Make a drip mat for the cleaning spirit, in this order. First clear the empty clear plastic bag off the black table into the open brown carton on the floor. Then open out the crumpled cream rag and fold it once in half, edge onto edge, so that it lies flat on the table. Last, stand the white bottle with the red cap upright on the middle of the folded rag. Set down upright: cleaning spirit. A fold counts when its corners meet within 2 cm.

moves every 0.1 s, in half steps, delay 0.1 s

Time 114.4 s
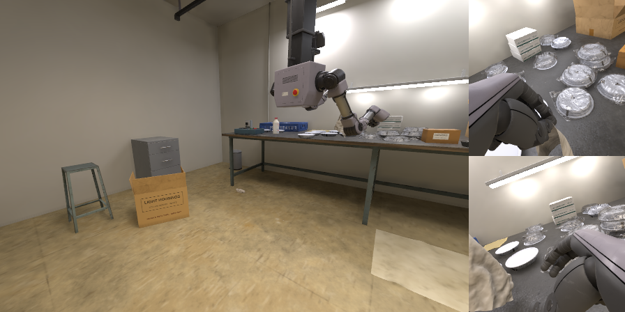C512 R772521642468557576585481550045t515517624i523577626m505577626r489540566l473537559e698521556 L758485695516593468411500455000t515446619i521442626m505458618r488457555l472460551e668477661

R494490485481478477500t500501500 L524500487515522492500
R494492485481480477500i500499500 L522498487515524492500
R491494489481478477500i500499500m500499500 L522498489515524492500
R491494493481478477500 L524498487513524492500
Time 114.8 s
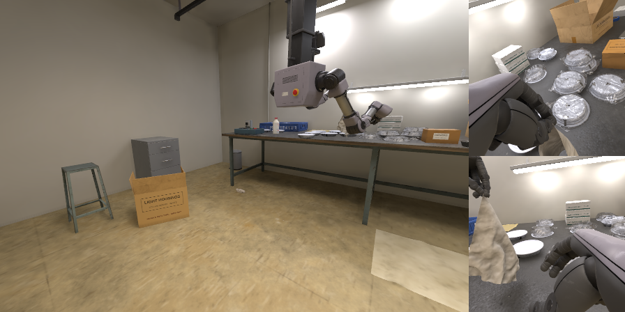C512 R771520638469573561572476565043t515518624i523576626m505576625r489540566l473537559e701519557 L763485693516596477405509472000t515446619i521442626m505458618r488457555l472460551e669474660

R491494495479478477500t500501500i500499500m500499500 L524500485511526489500
R490496499479480477500 L524500483511526489500
R488496502481480477500t500501500i500499500m500499500 L524502485510526487500
R488498502481478477500t500503500i500498500m500498500 L524500483510526487500
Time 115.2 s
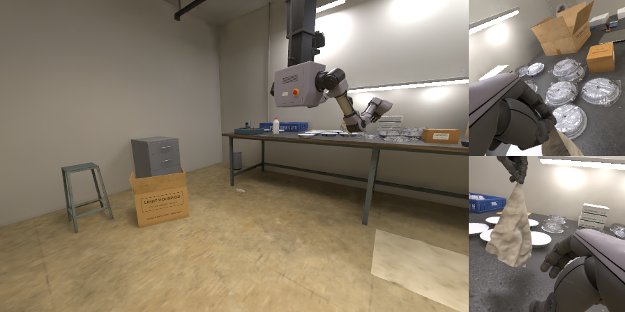C512 R769519637474586545557476579041t515519624i523575626m505575625r489540566l473537559e702517562 L768485690519596482402518491000t515446619i521442626m505458618r488457555l472460551e670471661

R488496502479478477500t500501500i500499500m500499500 L522500485510526487500
R488498502479478475500t500501500 L524500483510526487500
R488498502481480477500i500499500 L524500485510526487500
R486498500481478477500 L524500483510526487500
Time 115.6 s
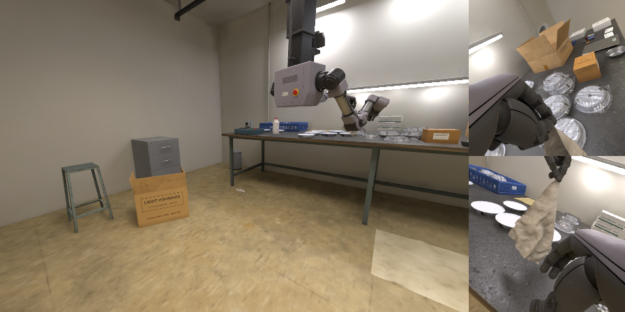C512 R767519636485595528539480590038t515520624i523574625m505573625r489540566l473537559e702515569 L773485686525596485404527512000t515446619i521442626m505458618r488457555l472460551e670466663

R488498500481478477500 L524500483509526489500
R488500500480482479500 L522500485507524489500
R490500503484484482500 L518500488507520491500
R492500501489488489500 L511502493505514495500
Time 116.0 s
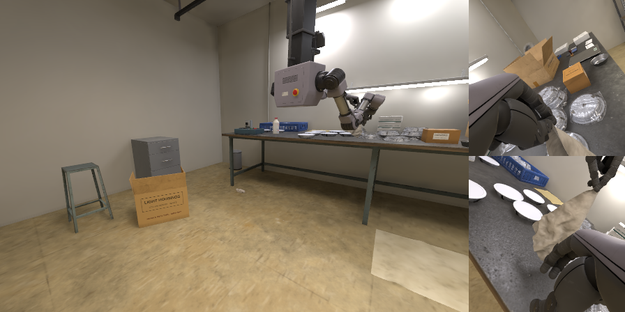C512 R764519636497599513523488596038t515520624i523573625m505574625r489540566l473537559e700514576 L779485683530594486411533531000t515446619i521442626m505458618r488457555l472460551e672455665

R496500500493492493500e497498510 L505500495502508496500e501436506
hold
R498500500498500500500 L500500500
Le500494500
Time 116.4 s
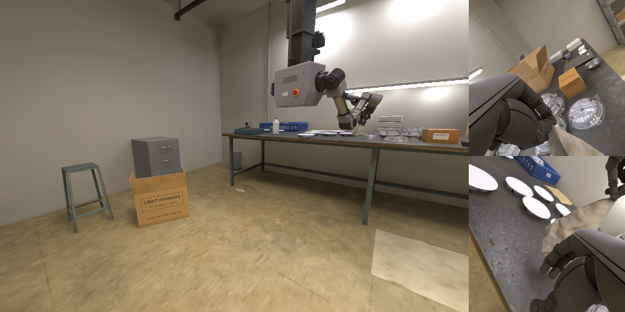C512 R764519636501600509518491598038t515520624i523573625m505574625r489540566l473537559e699514578 L780485682531594486413534536000t515446619i521442626m505458618r488457555l472460551e672447666

Le500494500
Le500494500
Le500492500
Le500492500
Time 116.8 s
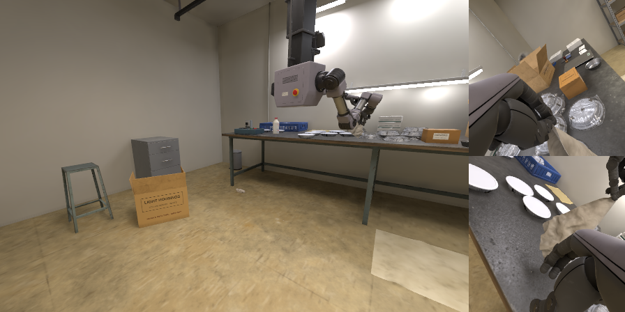C512 R764519636501600509518491598038t515520624i523573625m505574625r489540566l473537559e699514578 L780485682531594486413534536000t515446619i521442626m505458618r488457555l472460551e672447666

Le500492500
hold
hold
hold
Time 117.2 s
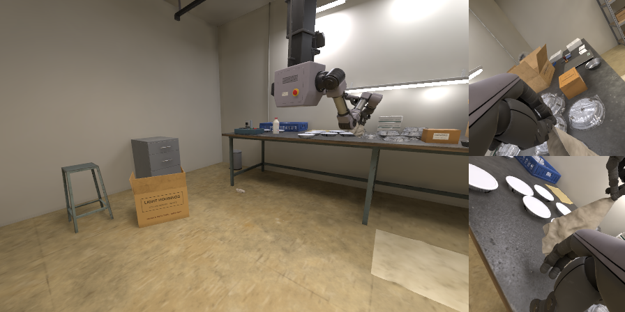C512 R764519636501600509518491598038t515520624i523573625m505574625r489540566l473537559e699514578 L780485682531594486413534536000t515446619i521442626m505458618r488457555l472460551e672447666

hold
hold
hold
hold
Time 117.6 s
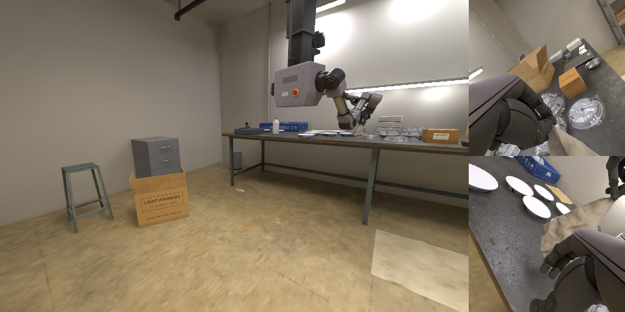C512 R764519636501600509518491598038t515520624i523573625m505574625r489540566l473537559e699514578 L780485682531594486413534536000t515446619i521442626m505458618r488457555l472460551e672447666

hold
hold
hold
hold
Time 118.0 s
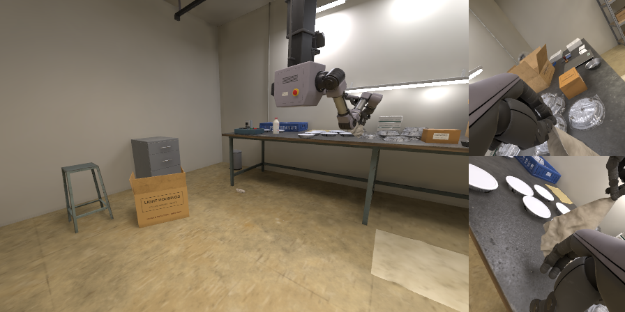C512 R764519636501600509518491598038t515520624i523573625m505574625r489540566l473537559e699514578 L780485682531594486413534536000t515446619i521442626m505458618r488457555l472460551e672447666

hold
hold
hold
hold
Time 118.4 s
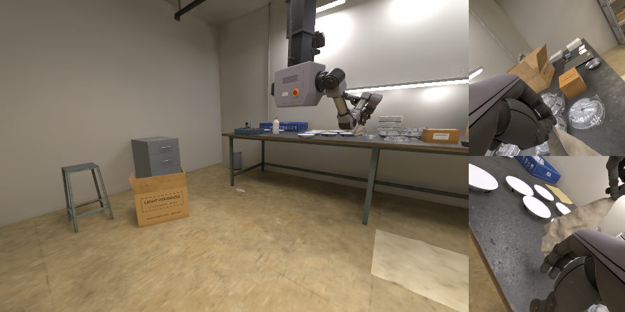C512 R764519636501600509518491598038t515520624i523573625m505574625r489540566l473537559e699514578 L780485682531594486413534536000t515446619i521442626m505458618r488457555l472460551e672447666

hold
hold
hold
hold
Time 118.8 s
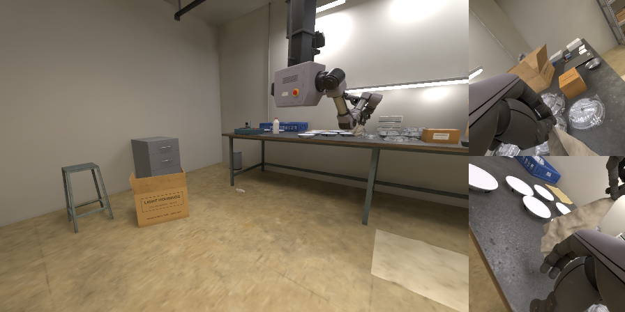C512 R764519636501600509518491598038t515520624i523573625m505574625r489540566l473537559e699514578 L780485682531594486413534536000t515446619i521442626m505458618r488457555l472460551e672447666

hold
hold
hold
hold
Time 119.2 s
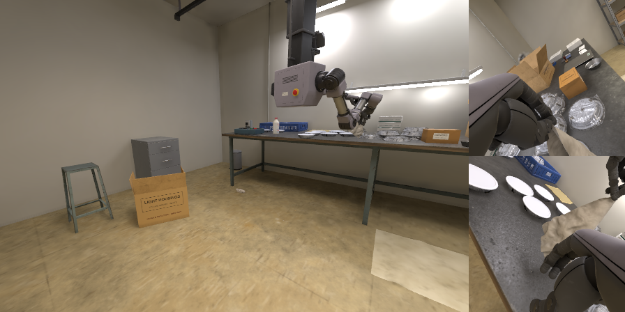C512 R764519636501600509518491598038t515520624i523573625m505574625r489540566l473537559e699514578 L780485682531594486413534536000t515446619i521442626m505458618r488457555l472460551e672447666

hold
hold
hold
hold
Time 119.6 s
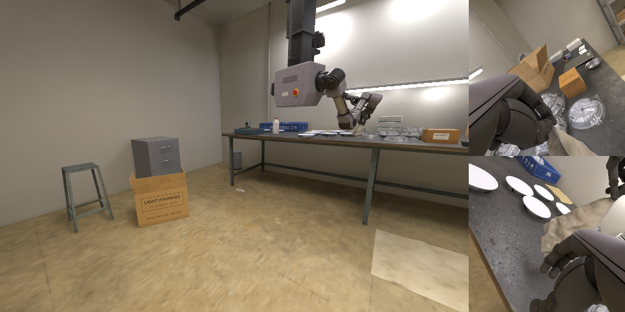C512 R764519636501600509518491598038t515520624i523573625m505574625r489540566l473537559e699514578 L780485682531594486413534536000t515446619i521442626m505458618r488457555l472460551e672447666

hold
hold
hold
hold
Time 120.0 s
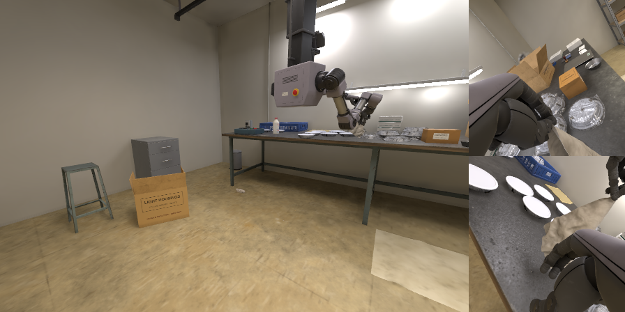C512 R764519636501600509518491598038t515520624i523573625m505574625r489540566l473537559e699514578 L780485682531594486413534536000t515446619i521442626m505458618r488457555l472460551e672447666

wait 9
L500500500498498500500e502508498
Re500500500 L502500502496494501500e500520498
L502500502489488505500e499534494
L502500502485482506500
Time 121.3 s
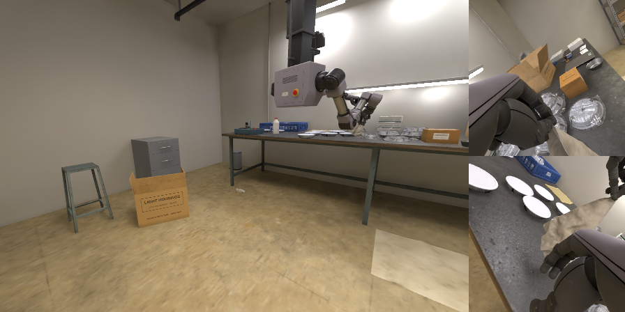C512 R764519636501600509518491598038t515520624i523573625m505574625r489540566l473537559e699514578 L780485682531594485412534533000t515446619i521442626m505458618r488457555l472460551e672450666

L501502504479476507500
L501500506477472509500
L499502506476472511500
L499500506477472509500
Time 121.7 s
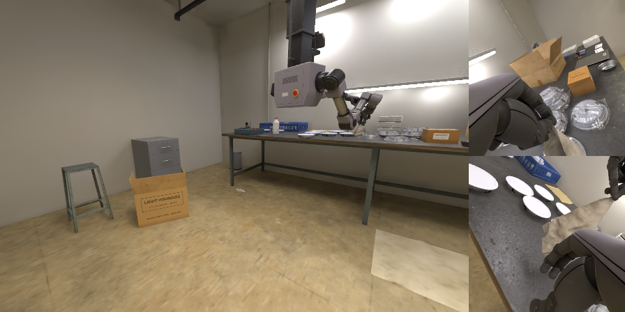C512 R764519636501600509518491598038t515520624i523573625m505574625r489540566l473537559e699514578 L780485683529593476406532511000t515446619i521442626m505458618r488457555l472460551e671458664

L501500506477470509500
L501502504477470509500
L500502504477472509500
L499502506476472511500
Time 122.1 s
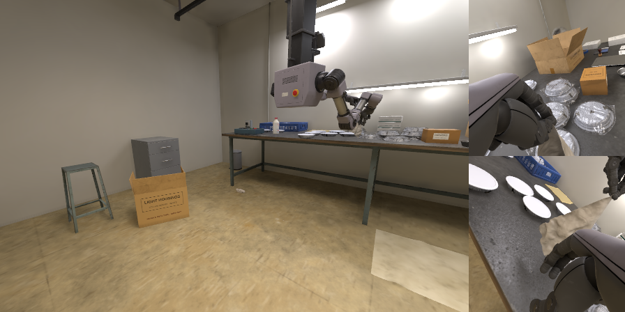C512 R764519636501600509518491598038t515520624i523573625m505574625r489540566l473537559e699514578 L780486684529589466404525485000t515446619i521442626m505458618r488457555l472460551e671463663

L499500508476472511500
L499500508477470509500
L499502506477470509500
L500502504477472509500
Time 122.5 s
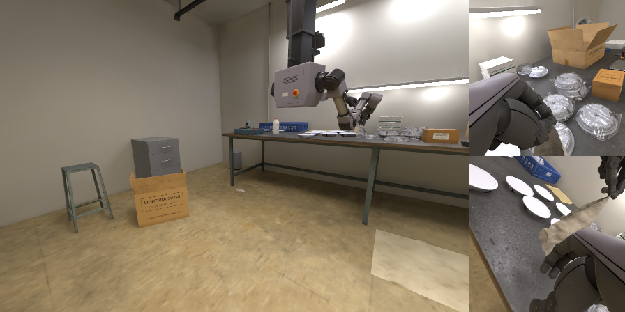C512 R764519636501600509518491598038t515520624i523573625m505574625r489540566l473537559e699514578 L780486685530585456409513461000t515446619i521442626m505458618r488457555l472460551e671465662

L499502506477472509500
L499502506477472509500
L498502504479472509500
L498502504481476510500
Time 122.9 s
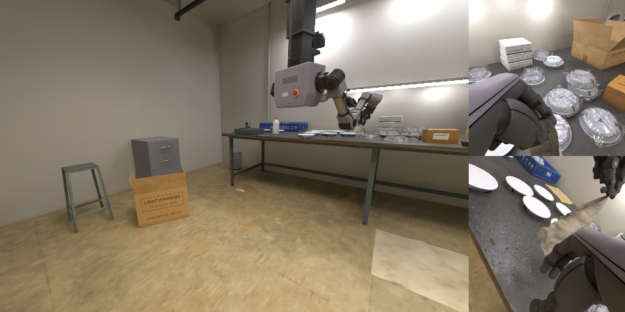C512 R764519636501600509518491598038t515520624i523573625m505574625r489540566l473537559e699514578 L780486686535579449419498442000t515446619i521442626m505458618r488457555l472460551e671466661

L498504504485482506500
L498502504489486505500
L496506501494492503500
L496504501
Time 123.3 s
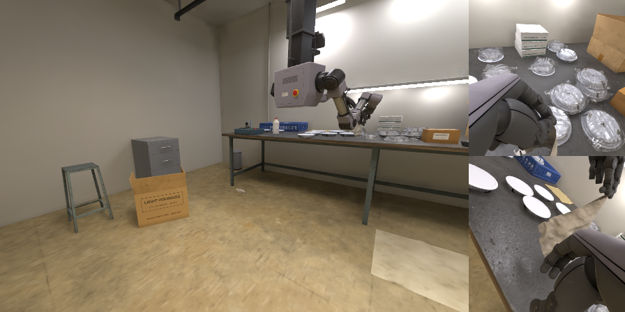C512 R764519636501600509518491598038t515520624i523573625m505574625r489540566l473537559e699514578 L779486686538575446427488433000t515446619i521442626m505458618r488457555l472460551e671467660

L496506503
L494508503
L489512505
L483516506
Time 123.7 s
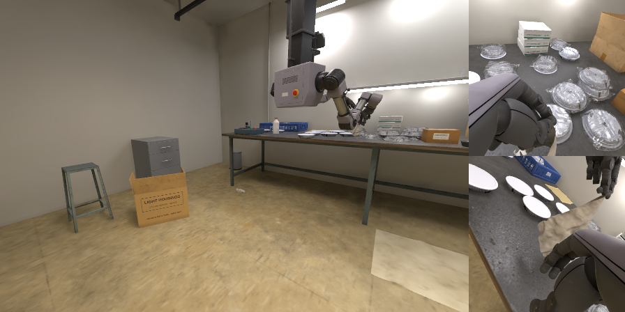C512 R764519636501600509518491598038t515520624i523573625m505574625r489540566l473537559e699514578 L778487687538575446427488432000t515446619i521442626m505458618r488457555l472460551e671468660

L479518509
L474524511
L470526510
L468528512
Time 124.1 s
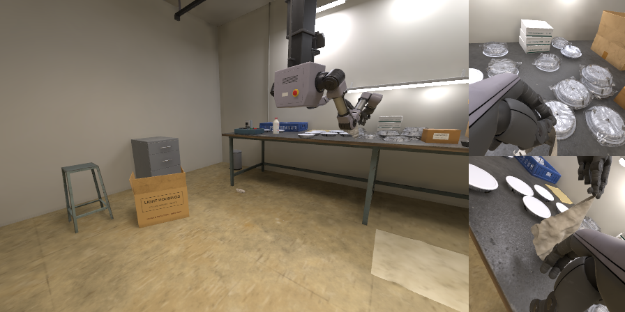C512 R764519636501600509518491598038t515520624i523573625m505574625r489540566l473537559e699514578 L774491689538575446427488432000t515446619i521442626m505458618r488457555l472460551e669476660

L468528514
L468530514
L468532512
L470530512
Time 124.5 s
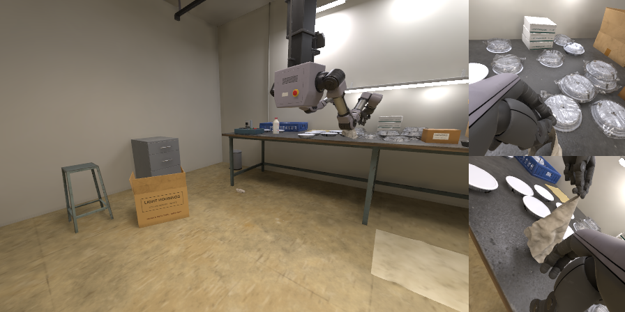C512 R764519636501600509518491598038t515520624i523573625m505574625r489540566l473537559e699514578 L766498692538575446427488432000t515446619i521442626m505458618r488457555l472460551e664487659

L470530512
L470530512
L472530513
L477524509
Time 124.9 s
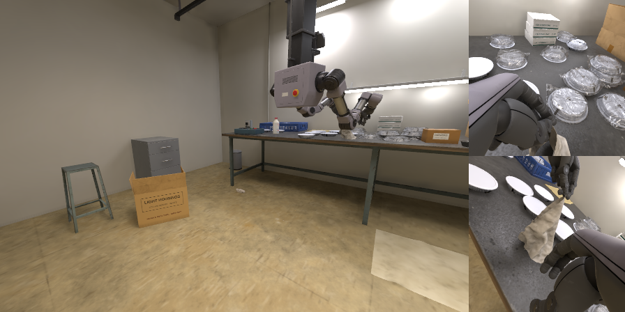C512 R764519636501600509518491598038t515520624i523573625m505574625r489540566l473537559e699514578 L760505694538575446427488432000t515446619i521442626m505458618r488457555l472460551e660494659

L483516506
L489510505
hold
L498502502
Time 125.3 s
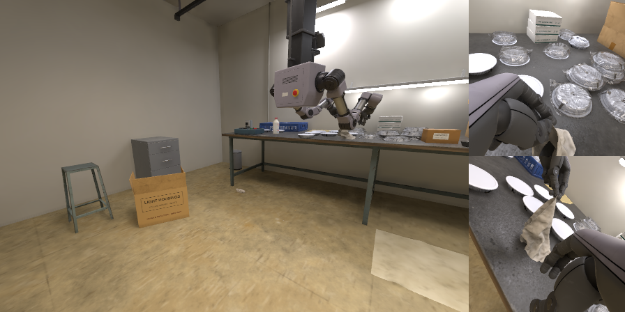C512 R764519636501600509518491598038t515520624i523573625m505574625r489540566l473537559e699514578 L756508696538575446427488433000t515446619i521442626m505458618r488457555l472460551e658497660

L500502500
hold
hold
hold
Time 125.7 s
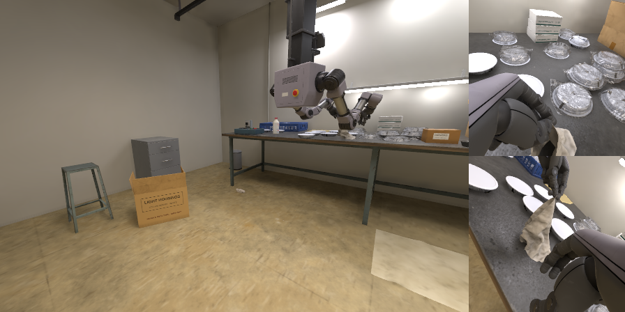C512 R764519636501600509518491598038t515520624i523573625m505574625r489540566l473537559e699514578 L756508696538575446427488433000t515446619i521442626m505458618r488457555l472460551e658497660

hold
L500498504
L499498510
L496498520
